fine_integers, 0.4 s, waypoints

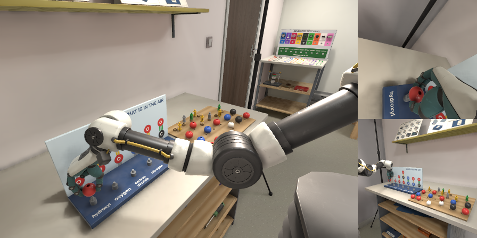R 665 -65 83, -1 0 -100, 87 50 -1, 29, tips 14 26 124, 23 69 125, 6 70 125, -10 43 56, -22 42 51. Base. Camera 280 228 520, 29 -84 -46, -95 -32 -2
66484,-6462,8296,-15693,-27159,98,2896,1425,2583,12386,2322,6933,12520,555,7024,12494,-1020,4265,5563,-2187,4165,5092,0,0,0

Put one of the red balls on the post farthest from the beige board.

66430,-6361,6444,-15687,-27148,-49,1401,1752,5386,11381,2147,5389,12100,537,5547,11974,-1055,4213,5605,-2145,4163,5097,6,-4,0
